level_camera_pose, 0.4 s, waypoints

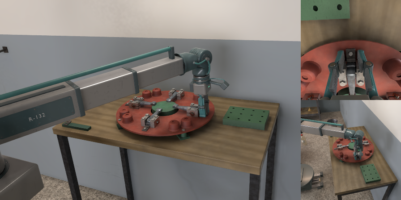R 165 598 1181, 5 100 -2, -45 0 -89, 30. Camera 1468, -4 41 91, 100 9 0
R541650545505600498455500411030

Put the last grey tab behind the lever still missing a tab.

R540642545505600498456500410030
